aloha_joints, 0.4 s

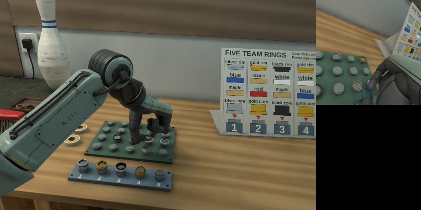R joints 51 11 111 1 -84 -1, 438 -413 51, 0 -1 -100, 64 -77 1, 9, tips 22 35 129, 24 74 131, 8 54 78, -13 51 69. Torso joints 661. Camera -109 -392 414, 90 -7 -42, -6 -100 4
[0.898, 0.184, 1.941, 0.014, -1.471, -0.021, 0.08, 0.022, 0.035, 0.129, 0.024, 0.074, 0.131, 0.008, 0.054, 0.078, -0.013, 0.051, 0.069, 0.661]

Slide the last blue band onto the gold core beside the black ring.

[1.035, 0.068, 2.087, 0.096, -1.515, -0.135, 0.00, 0.022, 0.039, 0.127, 0.025, 0.068, 0.129, 0.008, 0.053, 0.078, -0.013, 0.050, 0.070, 0.661]
